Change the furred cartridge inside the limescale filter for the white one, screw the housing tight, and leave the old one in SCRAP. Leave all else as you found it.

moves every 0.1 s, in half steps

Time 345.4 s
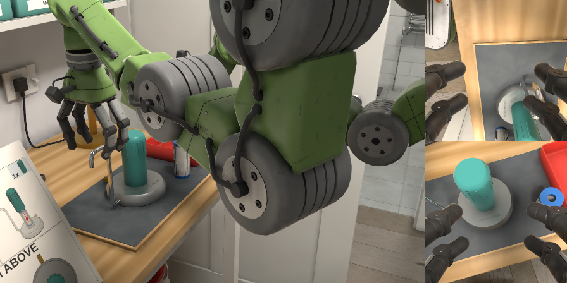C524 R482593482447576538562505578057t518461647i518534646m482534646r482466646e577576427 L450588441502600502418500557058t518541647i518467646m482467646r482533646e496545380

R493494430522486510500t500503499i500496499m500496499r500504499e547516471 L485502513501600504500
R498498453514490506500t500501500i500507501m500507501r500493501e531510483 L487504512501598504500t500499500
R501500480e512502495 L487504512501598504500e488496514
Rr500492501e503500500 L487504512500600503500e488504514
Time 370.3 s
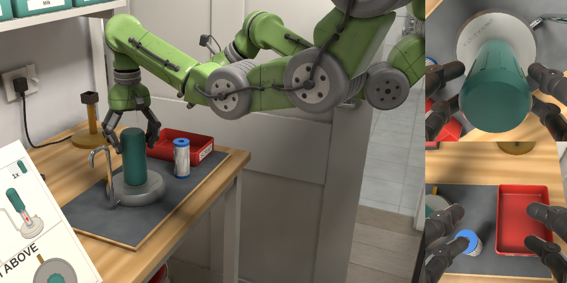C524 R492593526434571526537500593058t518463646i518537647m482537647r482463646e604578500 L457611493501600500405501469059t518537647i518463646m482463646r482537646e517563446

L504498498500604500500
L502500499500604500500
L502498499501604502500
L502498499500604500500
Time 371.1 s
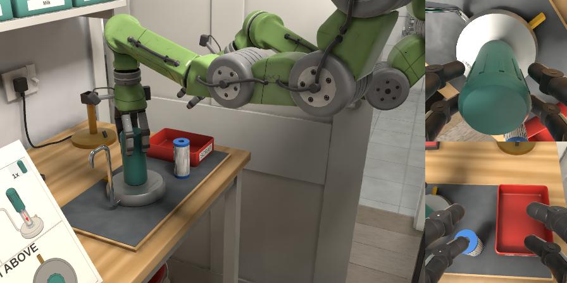C524 R492593526434571526537500593058t518463646i518537647m482537647r482463646e604578500 L457612493500600499471501596059t518537647i518463646m482463646r482537646e518557445

L502498499500604500500
L502498499502604499500
L504498498502606499500
L501498497501606502500
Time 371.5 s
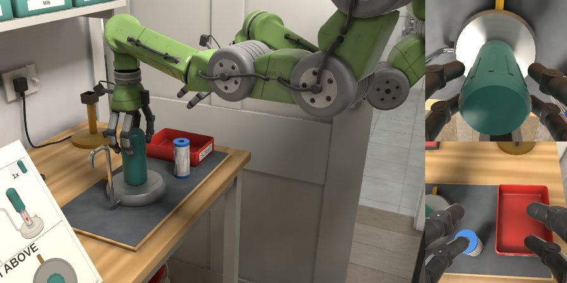C524 R492593526434571526537500593058t518463646i518537647m482537647r482463646e604578500 L457611493500600500548500588059t518537647i518463646m482463646r482537646e518554445

L502498499500604500500
L502498499500590500500
L502498499500572500500
L504500498500558500500
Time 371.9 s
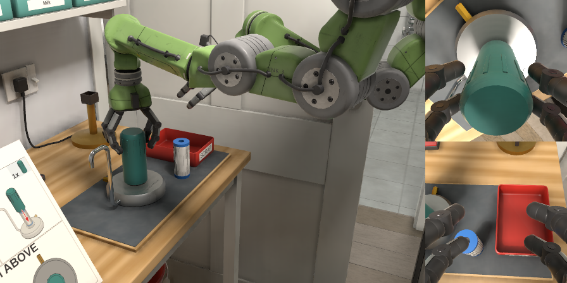C524 R492593526434571526537500593058t518463646i518537647m482537647r482463646e604578500 L457612493500600500592500539059t518537647i518463646m482463646r482537646e518551445

L502498499502554499500
L503498496500536500500
hold
L502498499500502500500
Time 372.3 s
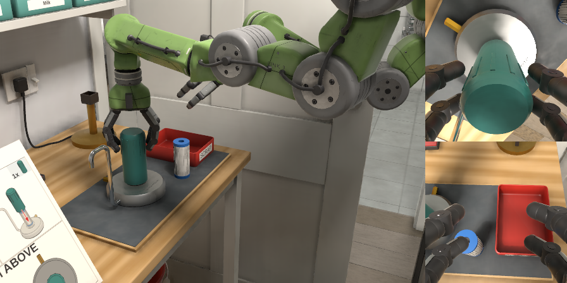C524 R492592526434571526537500593058t518463646i518537647m482537647r482463646e604578500 L457611492500600500599500513059t518537647i518463646m482463646r482537646e519547445

Le497480499
Re498502501 L502498499e498484501
Re498504501 Le498490501
hold
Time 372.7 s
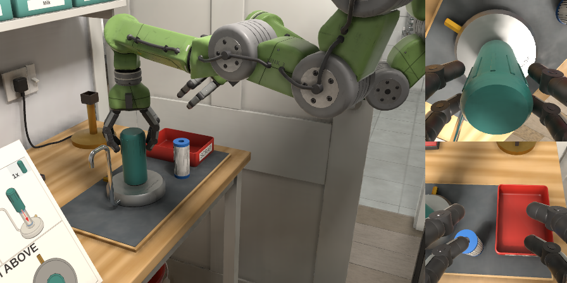C524 R492593526434571526537500593058t518463646i518537647m482537647r482463646e604578500 L457611493500600500599500513059t518537647i518463646m482463646r482537646e518545445

hold
Lt500498499i500501500m500501500r500499500
Lt500495499i500505500m500505500r500495500
Lt500495500
Lt500496500i500505500m500505500r500495500
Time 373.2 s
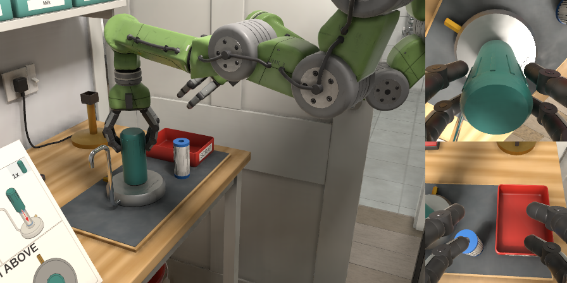C524 R492593526434571526537500593058t518463646i518537647m482537647r482463646e604578500 L457611493500600500599500513050t518533646i518466646m482467646r482534646e518545445

Lt500496500i500505500m500505500r500495500
Lt500495500i500505500m500505500r500495500
Li500505500m500505500r500495500
Lt500501500i500505500m500499500r500501500
Lt500491498i500513497m500514497r500486497
Lt500478493i500530489m500531489r500469489
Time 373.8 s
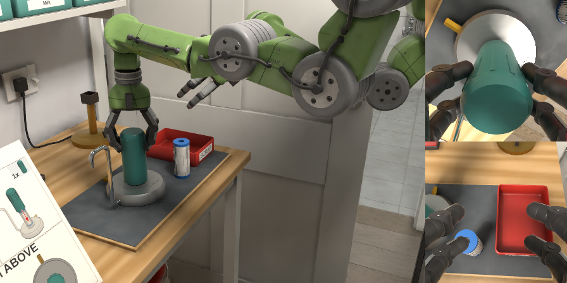C524 R492593526434571526537500593058t518463646i518537647m482537647r482463646e604578500 L457611493500600500599500513043t518530646i518471647m482470646r482531646e518545445

L502500499500498500500t500467486i500544478m500545478r500454478
L502498499500482500500t500468486i500543478m500544478r500455478e498510501
Re496500502 L502498499500460500500r500456478
L502496499501432502500i500543478
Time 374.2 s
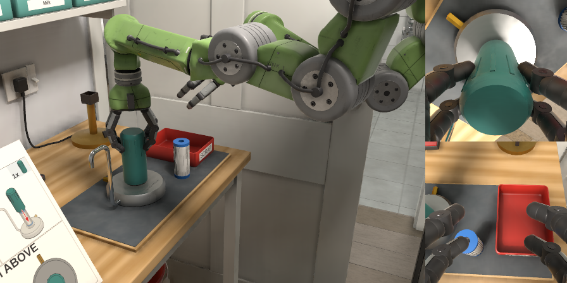C524 R492592526434571526537501593058t518463646i518537647m482537647r482463646e603579500 L457612493500600500596500527038t519527646i518473646m482472646r482528646e518546445

L502496499501406502500
L502496499500394500500
L502496499500392500500
L502496499501392502500
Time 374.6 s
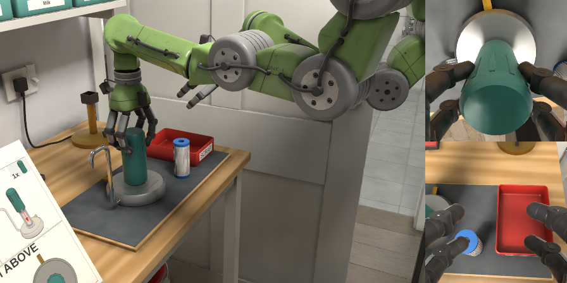C524 R492592526434571526537500593058t518463646i518537647m482537647r482463646e604578500 L457611493500600500552500586038t519527646i518473646m482472646r482528646e518550445

L502496499501390502500
L502496499500390500500
L502496499500392500500
L502496499498392501500
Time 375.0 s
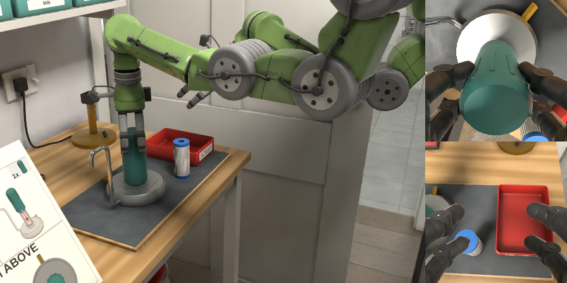C524 R492592526434571526537500593058t518463646i518537647m482537647r482463646e604578500 L457611492500600500472500596038t519527646i518473646m482472646r482528646e518554445

L502496499498392501500
L502496499500392500500
L502496499500392500500
L503496501498392501500
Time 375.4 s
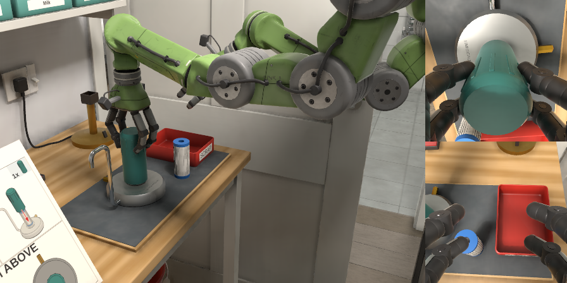C524 R492592526434571526537500593058t518463646i518537647m482537647r482463646e604578500 L457611492501600500411501545038t519526645i518473646m482472646r482528646e518558445

L501496502498392501500
L501494502500392500500
L500494500500392500500
L500494500498392501500
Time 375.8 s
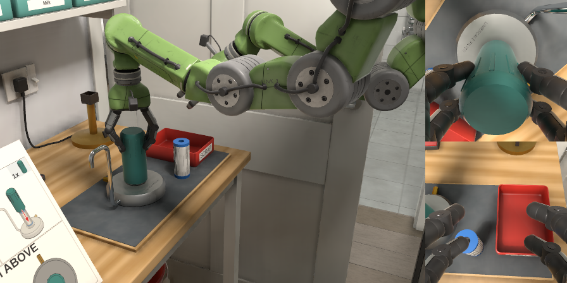C524 R492592526434571526537500593058t518463646i518537647m482537647r482463646e604578500 L457611492501600500406501466038t519526645i518473646m482472646r482527646e517561445

L500494500498392501500
L500494500500390500500
L500494500500390500500
L500494500500392500500
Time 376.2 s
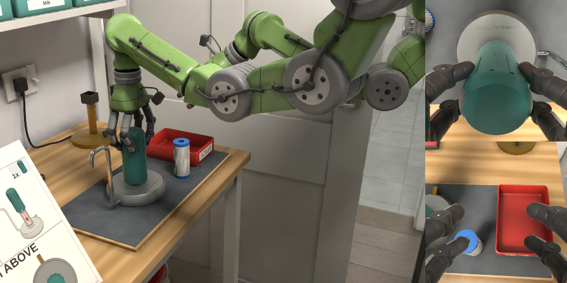C524 R492592526434571526537500593058t518463646i518537647m482537647r482463646e604578500 L458611492501600500462500408038t519527645i518473646m482472646r482528646e517564446

L500494500500392500500
L500494500498392501500
L500494500498392501500
L500494500500392500500
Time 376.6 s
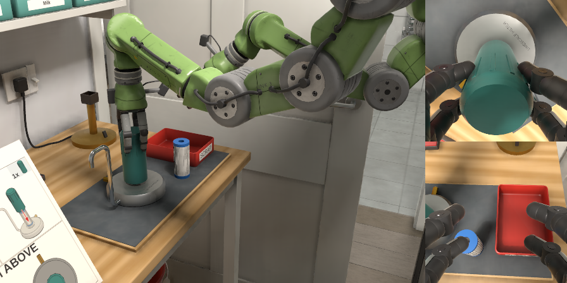C524 R492592526434571526537500593058t518463646i518537647m482537647r482463646e604578500 L458611493500600500541500409038t519527646i518473646m482472646r482528646e517567446

L500494500500392500500
L500494500500390500500i501543478m501543478r501457478
L500494500500392500500i501543478m501543478r501457478
L500494500500392500500i501543478m501543478r501457478
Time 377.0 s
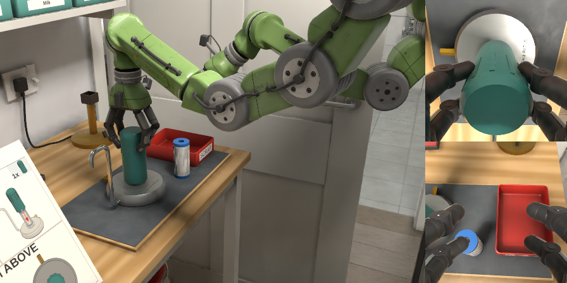C524 R492592526434571526537500593058t518463646i518537647m482537647r482463646e604578500 L457611493500600500595500468038t519527646i518473646m482472646r482528646e516569447

L502494499500394500500i501543478m501544478r501457478
L502494499500428500500i501543478m501543478r501457478
L502498499500472500500i501543478m501544478r501457478
L502498499i501543478m501544478r501457478
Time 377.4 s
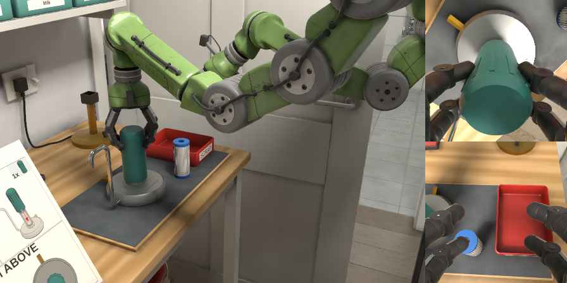C524 R492593526434571526537500593058t518463646i518537647m482537647r482463646e604578500 L457610493500600500598500520038t519527645i518473646m482472646r482528646e516570447

Li501543478m501544478r502457478
Li502543477m502544477r502457478
Li502543477m502544477r502457478
L504490498i502543478m502544478r502457478
L502472499i502543478m502544478r502457478
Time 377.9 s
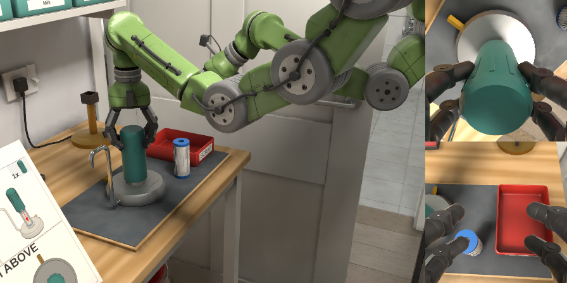C524 R492593526434571526537500593058t518463646i518537647m482537647r482463646e604578500 L457610493500600500598500520038t519527645i518473646m482472646r482528646e516570447

L502450499i502543478m502544478r502457478
L502426499i502543478m502544478r502457478
R497500490501498502500 L501410497i502543478m502544478r502457478
R483504473502494504500 L502400499i502543478m502544478r502457478
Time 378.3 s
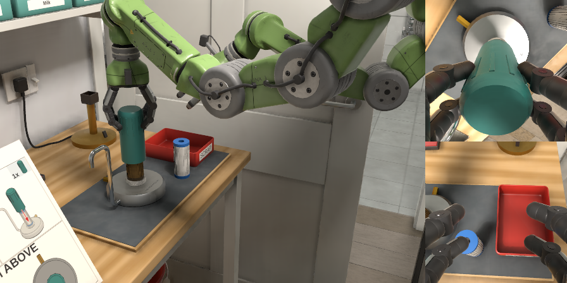C524 R491593526434570526536500593058t518463646i518537647m482537647r482463646e604578500 L457595493500600500598500520038t519527645i518473646m482472646r482528646e514561448

R467508452501490506500 L500398491i502543478m502544478r502457478
R454510436502486508500 L493404479i502543478m502544478r502457478
R446512427503482510500 L482422460i502543478m502544478r502457478
R443514422501480511500 L470454432i502543478m502544478r502457478
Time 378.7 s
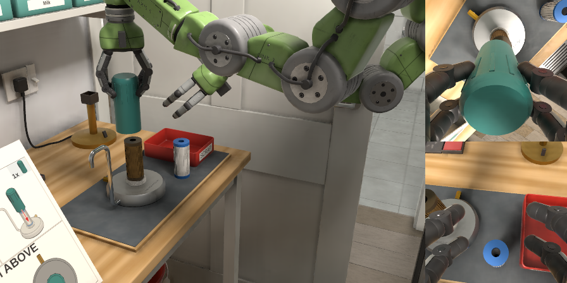C524 R481595513428566520527500596058t518463646i518537647m482537647r482463646e599580500 L455576488500600500598500520038t519527645i518473646m482472646r482528646e514541446

R443514422501480511500 L460482415i502543478m502544478r502457478
R446514422503482510500 L457494409i502543477m502544477r502457478
R452512428501484511500e481506494 L462498418i502543477m502544477r502457478e487484464
R463508445500486509500e474506494 L472498436t498470487i502543478m502544478r502457478
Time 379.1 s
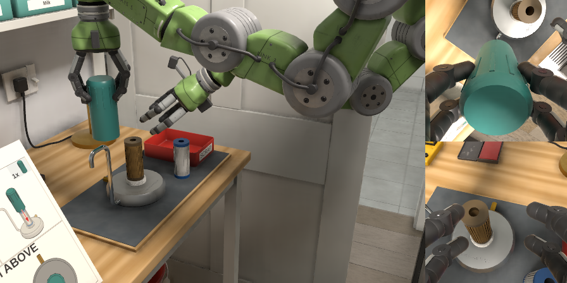C524 R469598497421561511514500599058t518463646i518537647m482537647r482463646e593581499 L446574470500600501598500520038t519527645i518473646m482473646r482528646e511538437

R476504465501490506500 L483498457i502543478m502544478r502457478
R491502484 Li502543478m502544478r502457478
L503496496i502543478m502544478r502457478
R504500503 Li502543478m502544478r502457478
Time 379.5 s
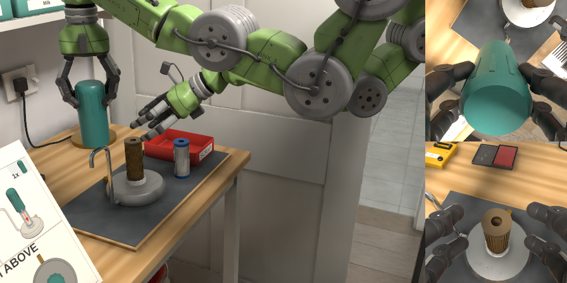C524 R465599492419559508510500599058t518463646i518537647m482537647r482463646e590581498 L443574464500600500598500520038t518527646i518473646m482472646r482528646e510537434

Li502543478m502544478r502457478
L503498501i502543478m502544478r502457478
R502500499t500502500i500498500m500498500r500502500 Li502543478m502544478r502457478
R496514500t500503500i500495500m500495500r500505500 Li502543478m502544478r502457478
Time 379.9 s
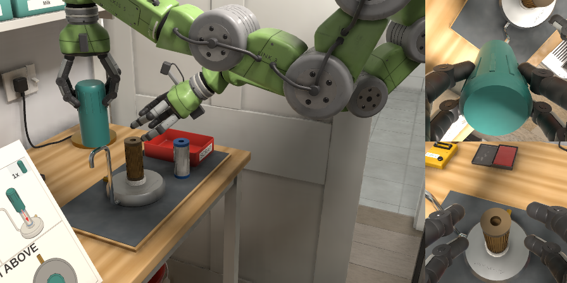C524 R465599492419559508510500600057t518464646i518537647m482537647r482463646e590582498 L444574464500600500598500520038t518527646i518473646m482472646r482528646e510537434

R487532501t500501500i500499500m500499500r500501500 Li502543478m502544478r502457478
R480548502500498500500r500501500 Li502543478m502544478r502457478
R477556504i500501500m500501500 Li502543478m502544478r502457478
R479552503 Li502543478m502544478r502457478
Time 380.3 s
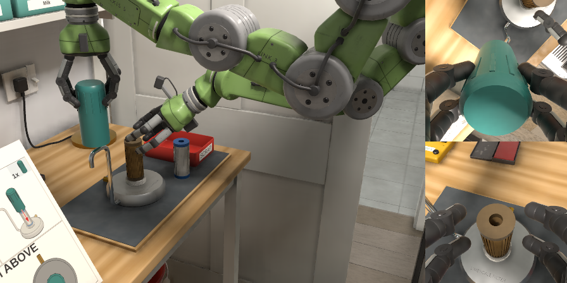C524 R461609492420559507509500600054t518465646i518535647m482535647r482465647e587583498 L444574464500600500598500520038t518527646i518473646m482472646r482528646e510537434

R485540501 Li502543478m502544478r502457478
R493524499 Li502543478m502544478r502457478
Li502543478m502544478r502457478
Li502543478m502544478r502457478
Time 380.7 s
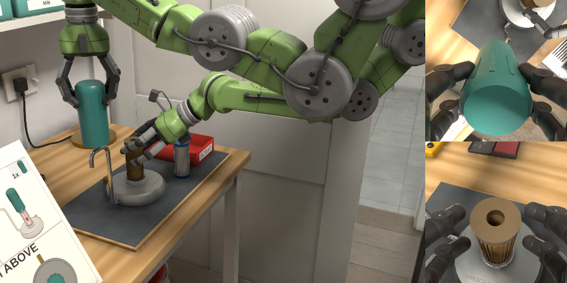C524 R458615492419559507509500600054t518465646i518535647m482535647r482465647e585584498 L443574464500600500598500520038t518527646i518473646m482472646r482528646e510537434

Li502543478m502544478r502457479
Li502543478m502544478r502457479
Li502543478m502544478r502457478
R503498501 Li502543478m502544478r503457478
Li502543478m503544478r503457478
Li503543478m503544478r503457479
R503498501 Li503543478m503544478r503457479
Li503543478m503544478r503457478
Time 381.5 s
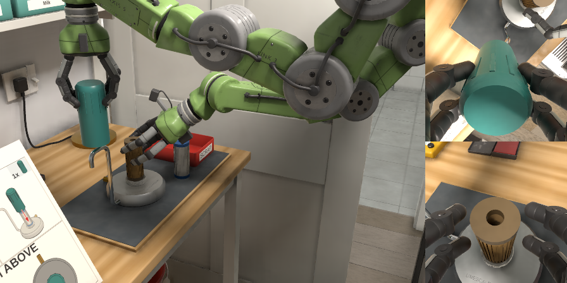C524 R458615492419559507509500600054t518465646i518535647m482535647r482465647e586584498 L444574464500600500598500520038t518527646i518473646m482472646r482528646e510537434

Li503543478m503544478r503457478
Rt500504500i500495500m500495500r500504500 Li503543478m503544478r503457478
Rt500505500r500505500 Li503543478m503544478r503457479
Rt500505500i500495500m500495500r500505500 Li503543478m503544478r503457479
Rt500505500i500495500m500495500r500505500 Li503543478m503544478r503457478
Rt500505500i500495500m500495500r500505500 Li503543478m503544478r503457478
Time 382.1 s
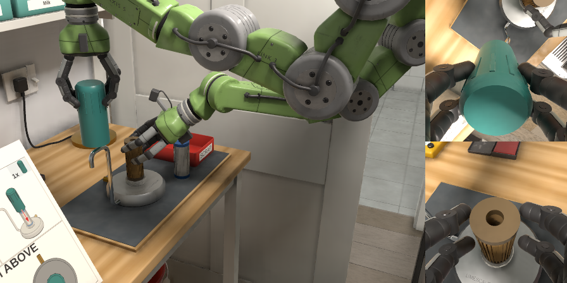C524 R458615492419559507509500600044t518470647i518530647m482530647r482470647e586584498 L443574464500600500598500520038t518527646i518473646m482472646r482528646e510537434

Rt500505500i500495500m500495500r500505500 Li503543478m503544478r503457478
Rt500505500i500495500m500495500r500505500 Li503543478m503544478r503457478
Rt500505500i500495500m500495500r500505500 Li503543478m503544478r503457478
Rt500501500i500495500m500499500r500500499 Li503543478m503544478r503457478
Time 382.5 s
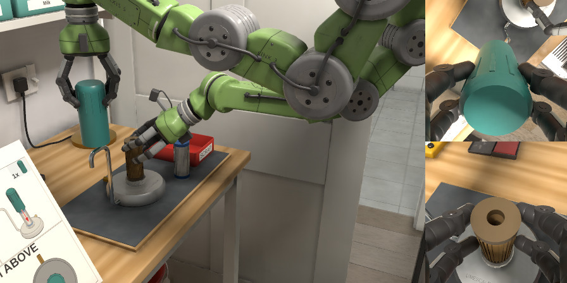C524 R458615492419559507509500600033t518476647i518524647m482526647r482475647e586584498 L444574464500600500598500520038t518527646i518473646m482472646r482528646e510537434

Rt500503499i500496499m500495499r500504499 Li503543478m503544478r503457478
Rt500511497i500485495m500483495r500516495 Li503543478m503544478r503457478
Rt500519493i500475490m500473489r500527490 Li503543478m503544478r503457478
R503490501t500521491i500471487m500469486r500531487 Li503543478m503544478r503457478
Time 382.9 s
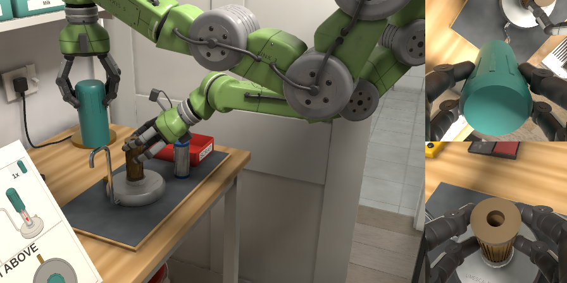C524 R458615492420559507509500600028t519478646i518522646m482524646r482476646e586584498 L443574464500600500598500520038t518527646i518473646m482472646r482528646e510537434

R503466501t500520492m500470487 Li503543478m503544478r503457478
R503438505r500529488 Li503543478m503544478r503457478
R510418518t500518493m500470487r500528489 Li503543478m503544478r503457478
R518418538500504500500 Li503543478m503544478r503457478
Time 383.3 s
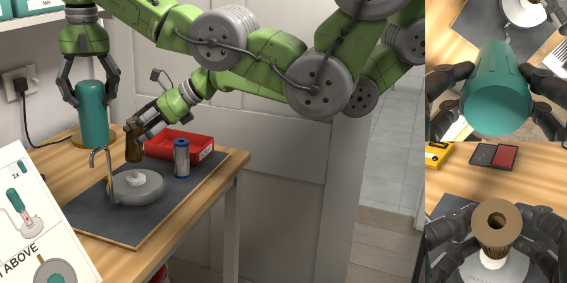C524 R460601495419559507509500600027t519479645i518522646m482524646r482477646e585582498 L443574464500600500598500520038t518527646i518473646m482472646r482528646e510537434

R528446564499516498500 Li503543478m503544478r503457478
R537474584499524494500 Li503543478m503544478r503457478
R544490597499526494500 Lt499470488i503543478m503544478r503457478
R546496600500524496500 Li503543478m503544478r503457478
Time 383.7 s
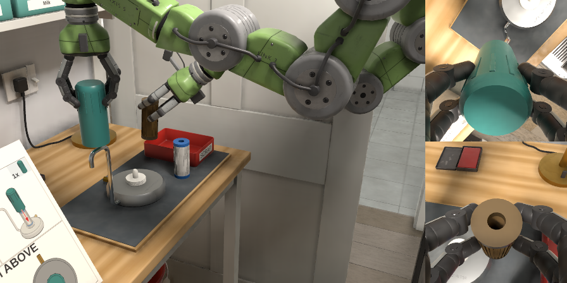C524 R468597514424562519525501597027t519479645i518522646m482523646r482477646e589580500 L443574464500600500598500520038t518527646i518473646m482472646r482528646e510537434

R544498601500524496500 Li503543478m503544478r503457478
R544498601499524494500 Li503543478m503544478r503457478
R544498601499524494500 Li503543477m503544477r503457478
R543508595500524496500 Li503543477m503544477r503457478
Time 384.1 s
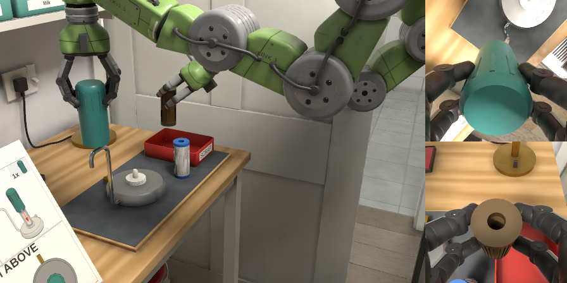C524 R477597536431565531541501591026t519479645i518522646m482523646r482477646e592580502 L444574464500600500598500520038t518527646i518473646m482472646r482528646e510537434

R537530580501520497500 Li503543478m503544478r503457478
R528552560501514497500 Li503543478m503544478r503457478
R517566532499508498500 Li503543478m503544477r503457478
R508556510 Li503543478m503544477r503457478
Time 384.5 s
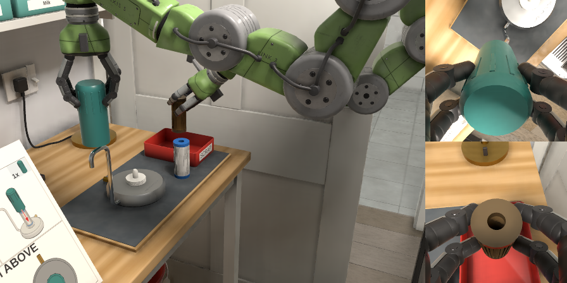C524 R482609547435567536549500587026t519479645i518522646m482523646r482477646e595581503 L444574465500600500598500520038t518527646i518473646m482472646r482528646e510537434

R503528501 Li503543478m503544478r503457478
Li503543478m503544478r503457478
Li503543478m503544478r503457478
R504498498 Li503543478m503544477r503457478
Li503543478m503544477r503457478
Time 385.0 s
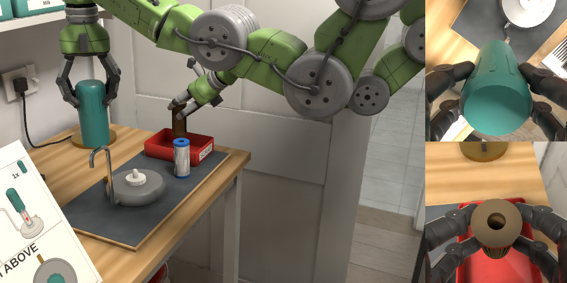C524 R482611547435566537549500587026t519479645i518522646m482523646r482477646e596582503 L444574464500600500598500520038t518527646i518473646m482472646r482528646e510537434

R502500499 Li503543478m503544478r503457478
R502516499502500499500 Li503543478m503544478r503457478
R502534499 Li503543478m503544478r503457478
R502546499503500501500 Li503543478m503544477r503457478
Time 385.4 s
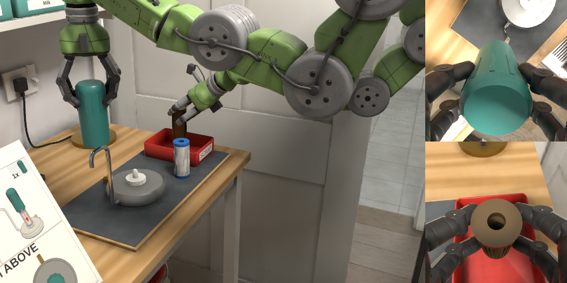C524 R481616547435566537549499587026t519479645i518522646m482523646r482477646e596583503 L444574465500600500598500520038t518527646i518473646m482472646r482528646e510537434

R502550499504500500500 Li503543478m503544477r503457478
R501544497 Li503543478m503544477r503457478
R501530497 Li503543478m503544478r503457478
R502514499 Li503543478m503544478r503457478
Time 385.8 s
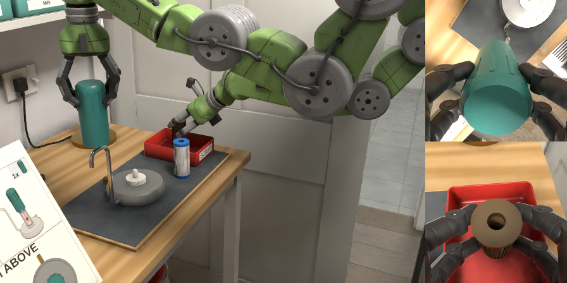C524 R481625547435566538549498587026t519479645i518522646m482523646r482477646e596585502 L443574465500600500598500520038t518527646i518473646m482472646r482528646e510537434

Li503543478m503544478r503457478
Li503543478m503544477r503457478
Li503543478m503544477r503457478
R502500499t499515495i501476490m501475490r501525491 Li503543478m503544477r503457478
Rt500506498i500489497m500489497r500511497 Li503543478m503544478r503457478
Rt500499500i500500501m500501500r500500501 Li503543478m503544478r503457478
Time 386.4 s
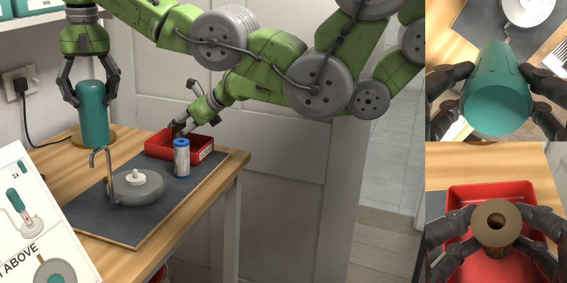C524 R481625547435566538549498587027t519479646i518522646m482524646r482477646e596585503 L444574464500600500598500520038t518527646i518473646m482472646r482528646e510537434

Ri500501500r500499500 Li503543478m503544478r503457478
Rt500499500i500501500m500501500r500499500 Li503543478m503544477r503457478
Rt500498500i500501499m500501500r500498499 Li503543478m503544477r503457478
Rt500496500i500504500m500504500r500496500 Li503543478m503544477r503457478
Rt500488500i500512500m500511500r500488500 Li503543478m503544478r503457478
